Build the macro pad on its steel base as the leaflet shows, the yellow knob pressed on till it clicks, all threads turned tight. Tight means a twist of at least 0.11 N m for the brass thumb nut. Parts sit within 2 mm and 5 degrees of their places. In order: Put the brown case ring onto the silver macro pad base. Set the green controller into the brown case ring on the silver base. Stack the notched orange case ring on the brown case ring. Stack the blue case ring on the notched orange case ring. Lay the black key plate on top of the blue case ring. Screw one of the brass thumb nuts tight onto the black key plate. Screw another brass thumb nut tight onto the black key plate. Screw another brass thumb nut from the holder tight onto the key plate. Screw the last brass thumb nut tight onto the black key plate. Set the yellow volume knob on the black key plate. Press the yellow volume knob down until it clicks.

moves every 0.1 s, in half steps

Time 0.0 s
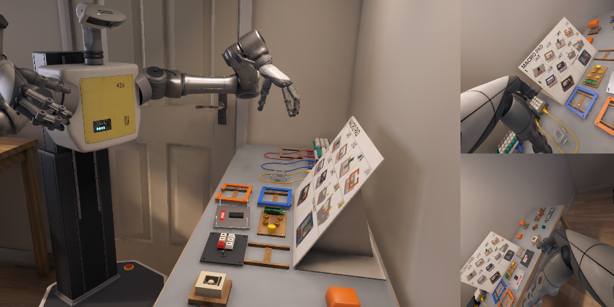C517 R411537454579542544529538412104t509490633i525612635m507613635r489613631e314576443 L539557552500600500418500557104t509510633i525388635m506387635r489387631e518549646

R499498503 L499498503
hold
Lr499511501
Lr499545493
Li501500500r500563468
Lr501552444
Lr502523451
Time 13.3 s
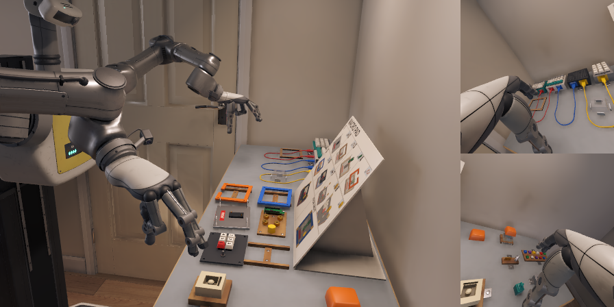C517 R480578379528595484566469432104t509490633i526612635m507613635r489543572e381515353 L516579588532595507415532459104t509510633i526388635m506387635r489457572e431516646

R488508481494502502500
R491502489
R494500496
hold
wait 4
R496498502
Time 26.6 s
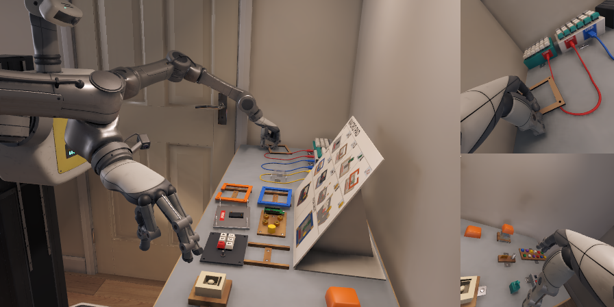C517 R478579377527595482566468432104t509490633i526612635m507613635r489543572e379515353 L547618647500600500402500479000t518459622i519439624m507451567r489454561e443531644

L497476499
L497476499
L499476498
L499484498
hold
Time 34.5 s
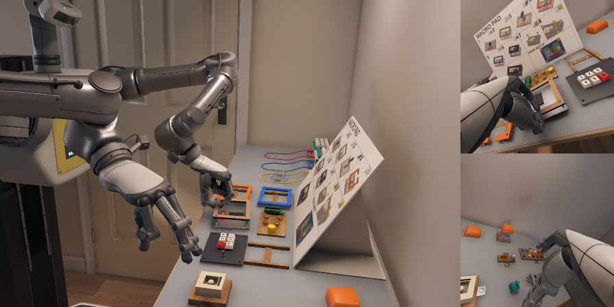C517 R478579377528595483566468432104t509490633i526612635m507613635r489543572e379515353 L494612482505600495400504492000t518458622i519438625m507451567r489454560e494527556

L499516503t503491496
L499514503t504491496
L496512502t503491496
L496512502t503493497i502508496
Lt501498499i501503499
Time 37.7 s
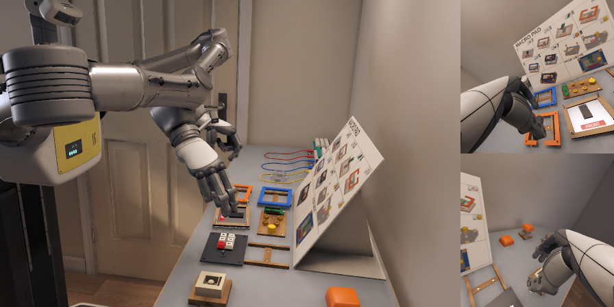C517 R501583427533594496532484407040t514523634i526579636m506579635r489543572e443517378 L499587508514599499403514480008t517466622i518432624m507453580r489457571e486508582

R543506606514520497500t500502500m500496500e580454612 L520488613501490493500
R542506604512518497500t500502500m500498500r501501499e571468611 L518490614503490492500
R544504603513518499500t501513497i499493498m500494498r501501497e561480609 L519490611503490492500
R543508601514518498500t500501500i500499500m500499500r500500499e555494603 L520490608503490492500
R543506601514518498500i500501500r500500501e549508601 L520490608501490493500
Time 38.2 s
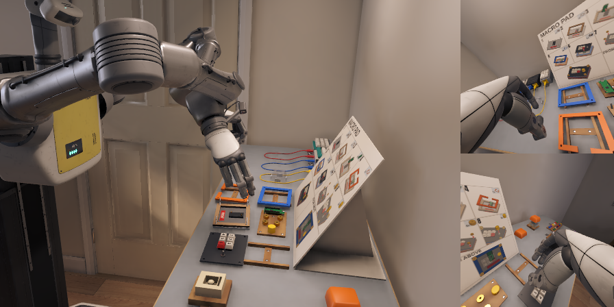C517 R512585454534594500515495401026t515531633i525572635m506573634r489544570e460510406 L505584537521598501406520472008t517466622i518432624m507453580r489457571e473507609

R543506601514518498500 L518488609501490493500
R543508601513518499500 L516490610503490492500
R542510599512518497500 L518490609503490490500
R542514597514518498500 L519490607501492491500
R540522594514518498500 L519488607501492491500
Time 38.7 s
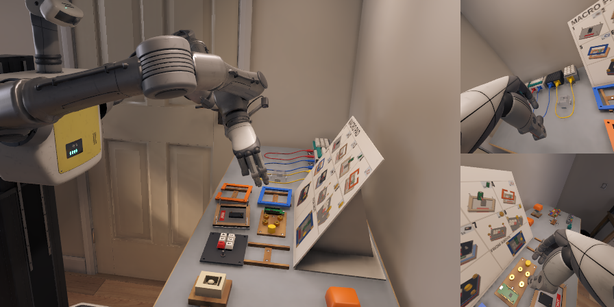C517 R524588480535594505498506400034t514526634i525575635m506575635r489544572e470517431 L511582565527596504410527465008t517466622i518432624m507453580r489457571e452510633

R533546577514516498500 L519488605501490493500
R525566557512516497500 L516488599501490493500
R514566529510512498500 L513490575501492493500
R505550511508508499500 L508492551
R499526498 L503494523501498497500
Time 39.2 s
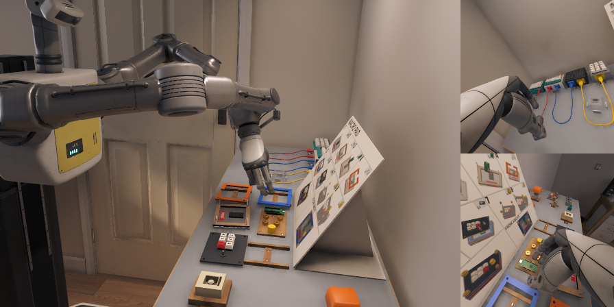C517 R530602494536593509485515402034t514526634i525575635m506575635r489544572e474529445 L516580588532595507414531459008t517466622i518432624m507453580r489457571e433513644

L499496507
R497500497
R497498499
hold
hold
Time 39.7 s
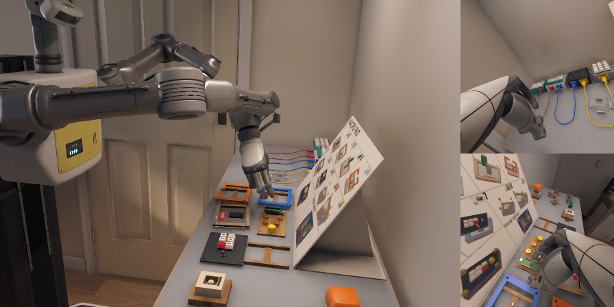C517 R530603494536593510485516402034t514526634i525575635m506575635r489544572e474530445 L516580589532594507415532459008t517466622i518432624m507453580r489457571e432514645

hold
R498496494 L497498493
hold
hold
hold
R498502496499500507500
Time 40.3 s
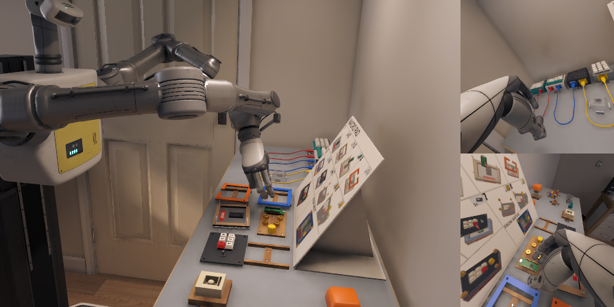C517 R530603493536593509485516402034t514526634i525575635m506575635r489544572e474530444 L516580588532594507415532459008t517466622i518432624m507453580r489457571e433513644

R503506492495500515500
R508510488493500525500
R509514485491500532500
R508516484491500536500
R507518486492500533500
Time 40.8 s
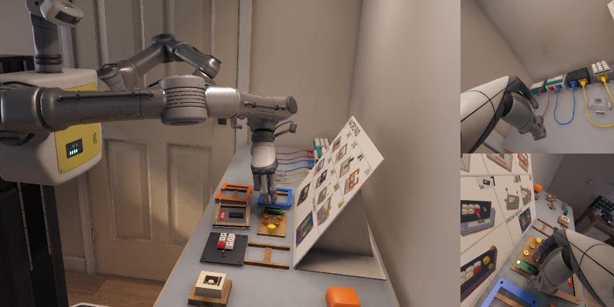C517 R532607490511599503482505402034t514526634i525575635m506575635r489544572e475535452 L516580588532594507415532459008t517466622i518432624m507453580r489457571e433513644

R506516489493500525500
R503514490495500515500
R500516489499500507500
R500520489 L497496497
R499524492
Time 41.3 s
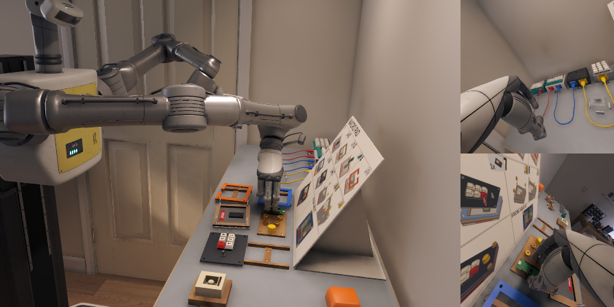C517 R533611488500600500482500402034t514526634i525575635m506575635r489544572e474541458 L516580588532594507415532459008t517466622i518432624m507453580r489457571e433513644

R498522496
R497512499
hold
Rm501503501
Rm501504501
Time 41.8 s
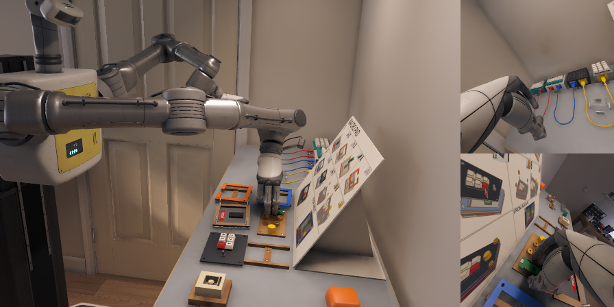C517 R533614488500600500482500402033t514525634i525575635m507573634r489544572e474543459 L515580588532594507415532459008t517466622i518432624m507453580r489457571e433513644

hold
Rm500505501
Rt500501500m500502501
Rt501505500i500496500m500497501
hold
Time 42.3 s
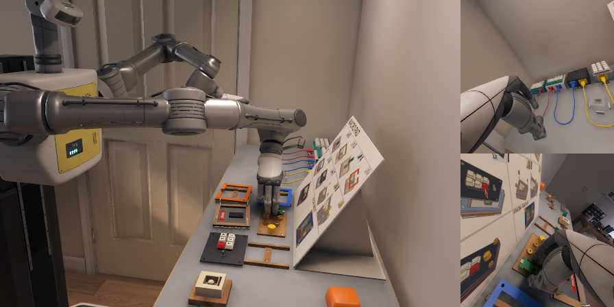C517 R533614488500600500482500402028t515528634i525573635m507572635r489544572e474543459 L516580588532594507415532459008t517466622i518432624m507453580r489457571e433513644

Rt501504500i500496500m500497501
Rt501504500i500496500m500496500
Ri500496500m500496500
Rt500499500i500496500m500501500
Rt500501500i500499500m500499500
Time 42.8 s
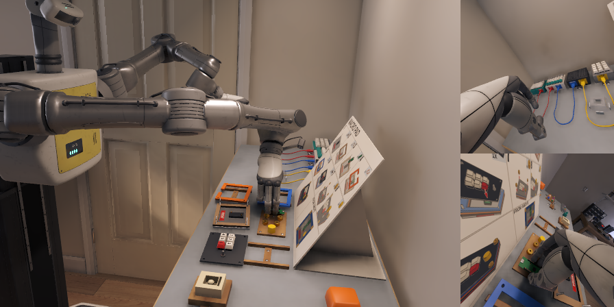C517 R533614488500600500482500402023t515530634i526568635m507569635r489544572e474543458 L516580588532594507415532459008t517466622i518432624m507453580r489457571e433513644

Rt501508498i500498499m500497499r500500498
Rt501514497i499496499m500494498r500500497
Rt501515496i499495498m500493497r500500497
Rt501513496i499494498r500500497
Rt501513496i499493498m499492497r500500497
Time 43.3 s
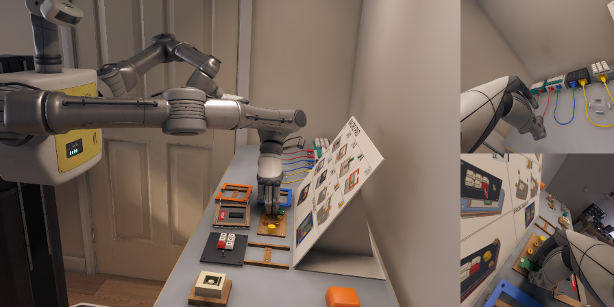C517 R533614488500600500482500402019t516533634i525568635m507568635r489544567e474543458 L516580588532594507415532459008t517466622i518432624m507453580r489457571e433513644

Rt501513496r500500497
Rt501513496r500500497
Rt501513496r500501497
Rt501514496r500501497
Rt501514497r500501497
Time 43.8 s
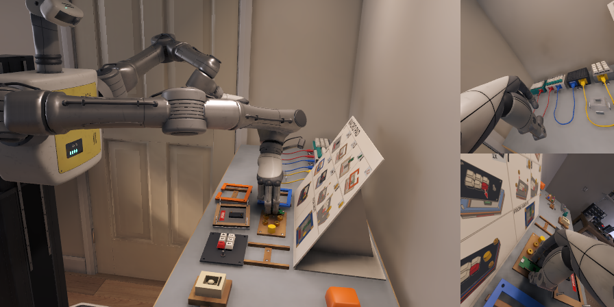C517 R533614488500600500482500402019t516533634i525568635m506568635r489545563e474543458 L516580588532594507415532459008t517466622i518432624m507453580r489457571e433513644

R495500498t501514497
Rt501514496r499501498
Rt501514496m500493498
R497500499t501514496r500501499
Rt501514496
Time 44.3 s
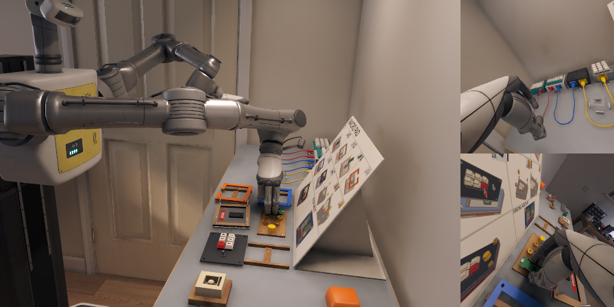C517 R533614488500600500482501402019t516533634i525568635m507568635r489546560e474543458 L516580588532594507415532459008t517466622i518432624m507453580r489457571e433513644

R497496499t500514496
R497484499t500514496
R495470498500498500500t500514496
R492458497t501511497i499494499m500494498
R480450493500496500500t500510497i500496499
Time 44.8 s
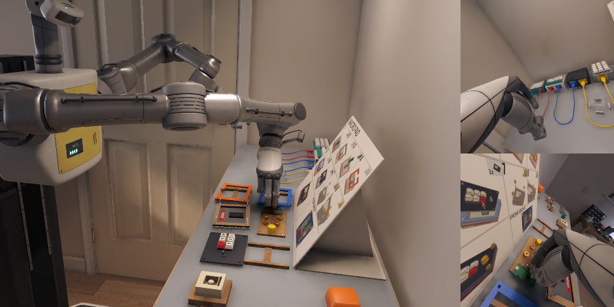C517 R532608488500600500483500401001t518545631i524562634m507561633r489546560e474539457 L516580588532594507415532459008t517466622i518432624m507453580r489457571e433513644

R458440487498492501500t500505498i500497499m500497499e498436464
R434446481498490501500t499503499m500498499e491410452
R428468477500492500500t498491504i501503502m500502502r500497511e491422456
R453490485501496502500t498493504i501502502m500500503e493458477
Rt499496503i501500502e499494498
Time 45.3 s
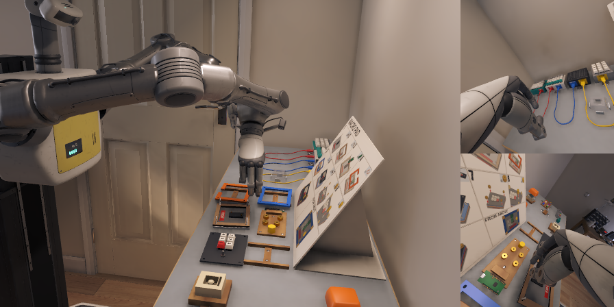C517 R520600484501600500489500401006t517540634i526563635m507561635r489543570e473522446 L515580588532594507415532459008t517466622i518432624m507453580r489457571e432513644

Rt500502501i500497501m500496501r500500503
R497500499t501504500i500495500m500495500
Rt501504500i500494499
Rt500502499i500498499m500498499
Rt500507498i499496499m500497498r500500498
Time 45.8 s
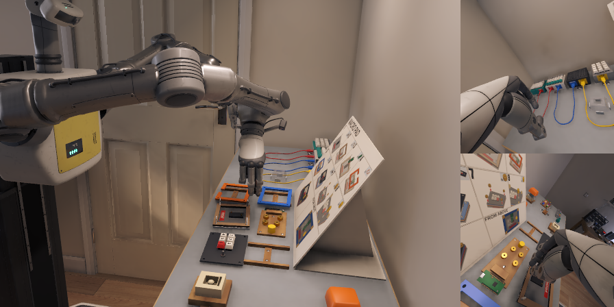C517 R520600484500600500489500401000t518544634i526557635m507555635r489543571e473522446 L515580588532594507415532459008t517466622i518432624m507453580r489457571e433513644

Rt501512496i498495498m500494497r500500497
Rt501513495i498494498m500496498r500500497
Rt499503499i500504501m499496498
Rt496484503i501521504m498487481r500500501
Rt493463504i497539503m498486462
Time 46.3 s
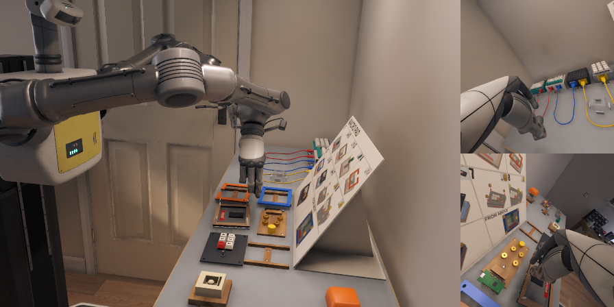C517 R520600484500600500489500401004t516538635i526570638m505545623r489543569e473522446 L516580588532594507415532459008t517466622i518432624m507453580r489457571e433513644

Rt493456501i492546498m500495453r500500502
Rt494465498i492530496m501504469r500500502
Rt496476496i494517496
Rt498487497m501502497
Rm501502497
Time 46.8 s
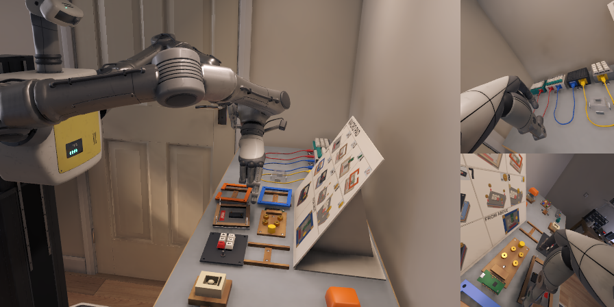C517 R520600484500600500489500401072t509491633i516612634m506546582r489543571e473522446 L516580588532594507415532459008t517466622i518432624m507453580r489457571e433513644

R497498499500498500500t500499500i500494501
R500500500500492500500t501504500i500490501m500501499
R503500503498484501500t501508501i500489501
R509502505497474499500t502510501i500490500
R511504506497466499500i500496500
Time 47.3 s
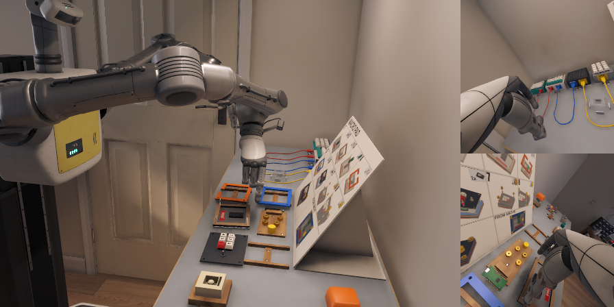C517 R521601485500600498503498400056t510500636i517597636m507547580r489543571e473521447 L516580588532594507415532459008t517466622i518432624m507453580r489457571e433513644

R512504508498462501500i500496500
R512504508498462501500t501503499i500496500
R512504508498462501500t501506499
R512504508498462501500t500499500i500499500
R512502508496462502500t500504500i500493500m500500498r500500499
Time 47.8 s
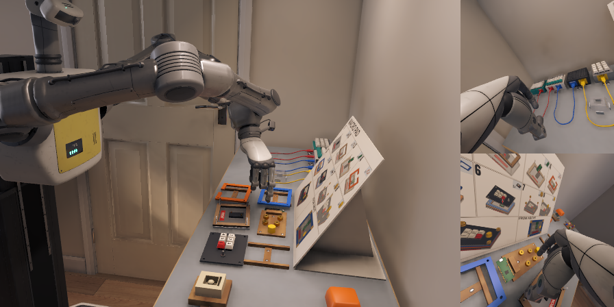C517 R525602487499600496536497407050t511504634i517593636m507547580r489543571e472519447 L516580588532594507415532459008t517466622i518432624m507453580r489457571e433513644

R512502508496462502500t500501500i500499500m500500499r500500501
R512504508498462501500m500500501r500500501
R512506508498462501500t501502500m500500501
R512506508498462501500i500498500r500500499
R512504508498462501500t500507500i500491500m500500497r500500497
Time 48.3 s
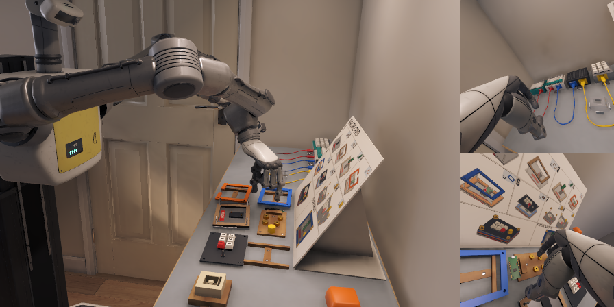C517 R529604490499600493565495424044t512508634i517590636m507547580r489543571e472518446 L516580588532594507415532459008t517466622i518432624m507453580r489457571e433513644

R512504508499464503500t500501500i500501500m500501500r500500499
R512504508497464503500m500500501r500500501
R512506508497462503500
R512504508499462503500
R511504506499462503500
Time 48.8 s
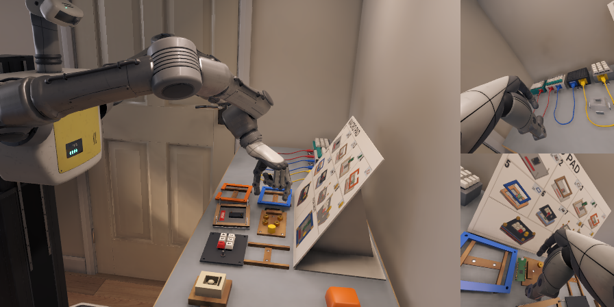C517 R533606492499600490586496450044t512509634i517592636m507547580r489543571e472517442 L516580588532594507415532459008t517466622i518432624m507453580r489457571e433513644

R511504506499462503500
R509506507499464503500
R509506507499466503500
R507504506499474503500
R503502503499484503500
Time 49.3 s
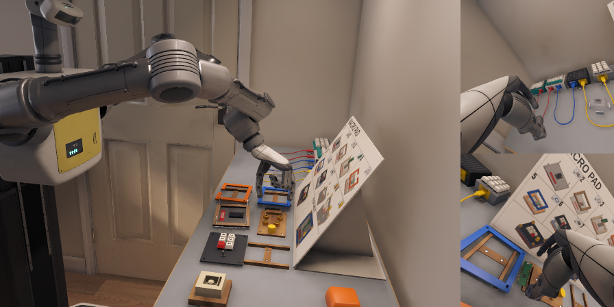C517 R535607494499599488597498476044t512509634i517592636m507547580r489543571e472518438 L516580588532594507415532459008t517466622i518432624m507453580r489457571e433513644

R500502500500492500500
hold
hold
hold
R497514499499500498500
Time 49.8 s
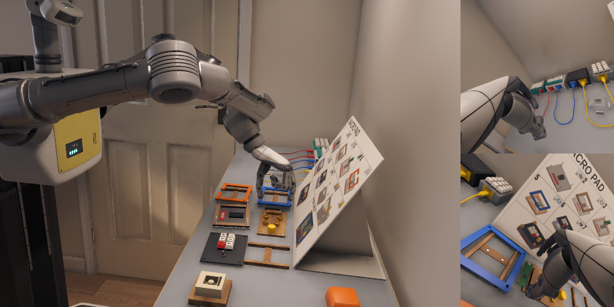C517 R536608494499599488598498478044t512509634i517592636m507547580r489543571e472519437 L516580588532594507415532459008t517466622i518432624m507453580r489457571e433513644

R497528499498500496500
R497534499500500496500
R499528498
R497526499
R497524499
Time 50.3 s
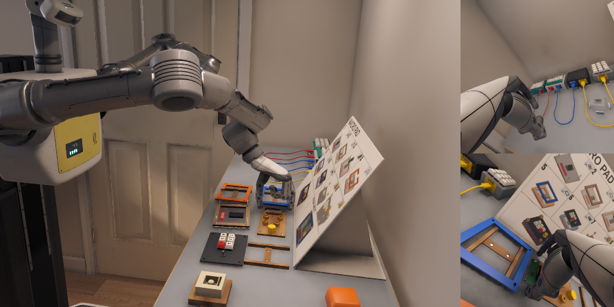C517 R536616494501599488598496478044t512509634i517592636m507547580r489543571e473523439 L516580588532594507415532459008t517466622i518432624m507453580r489457571e433513644

R497514499
hold
hold
hold
R499506498499502498500
R499508498
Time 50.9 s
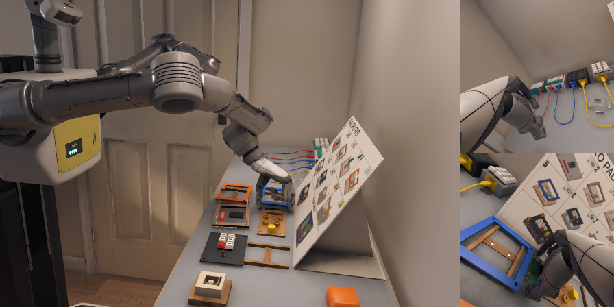C517 R536617494501599488597496478045t512508634i517592636m507547580r489543571e473524439 L515580588532594507415532459008t517466622i518432624m507453580r489457571e433513644

R497508499t500501500
R497508499498500496500
hold
Rt500502500
Rt500501500i500499500
R497504499t501504500i500496500
R497500499
